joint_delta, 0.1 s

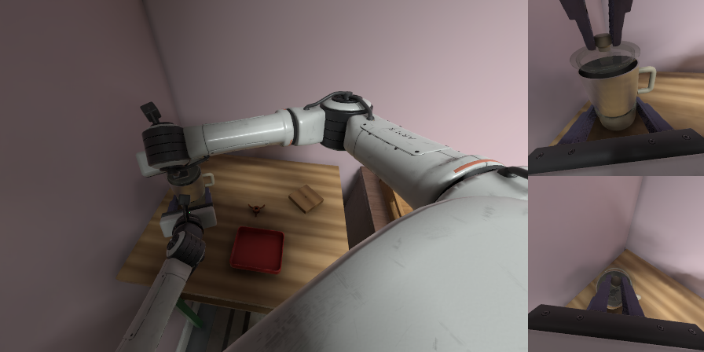R joints 76 26 -85 99 -146 86 84, 615 -111 161, 68 -13 -72, -19 -98 -1, 22. L joints 25 -7 -49 69 148 37 53, 618 -112 24, 86 -31 -40, -33 -94 0, 85. Torso joints 390. Base. Head -35 46. Camera 135 -47 560, 57 -40 -72, -58 -82 0

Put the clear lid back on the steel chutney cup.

R493502497506494499506478 L501499500497501501500490 B500500500 E501500
